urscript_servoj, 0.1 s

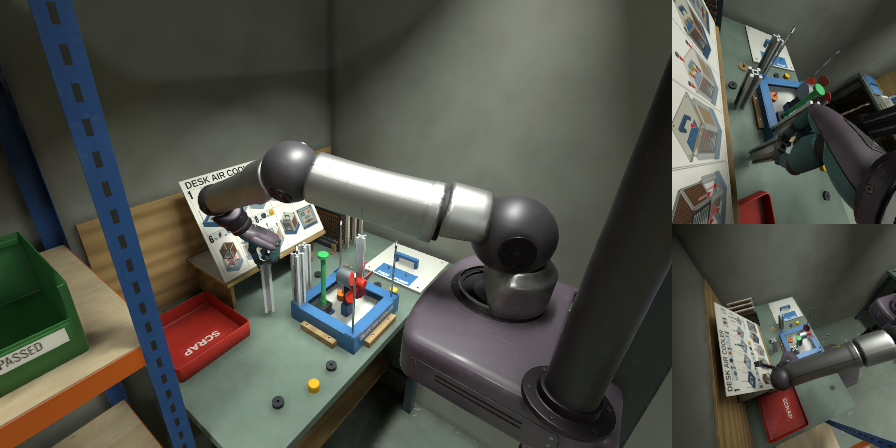R joints -22 80 -39 45 13 84 130, 647 -12 185, 5 0 -100, -63 -77 -3, 4, tips 15 30 124, 16 55 126, 6 44 70, -10 40 61, -21 39 55. Torso joints 922. Base. Camera -20 521 735, 55 -70 -46, -78 -63 1
servoj([-0.3791, 1.4012, -0.6830, 0.7938, 0.2254, 1.4657, 2.2768])
rq_move(244)
set_thumb([0.015, 0.030, 0.124])
set_index([0.016, 0.055, 0.126])
set_middle([0.006, 0.044, 0.070])
set_ring([-0.010, 0.040, 0.061])
set_little([-0.021, 0.039, 0.055])
set_torso([0.922])
set_base([0.000, 0.000, 0.0000])

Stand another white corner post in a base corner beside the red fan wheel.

servoj([-0.4327, 1.2209, -0.7149, 0.9688, 0.2336, 1.5435, 2.3310])
rq_move(255)
set_thumb([0.016, 0.043, 0.121])
set_index([0.018, 0.043, 0.121])
set_middle([0.006, 0.044, 0.067])
set_ring([-0.010, 0.040, 0.058])
set_little([-0.020, 0.040, 0.054])
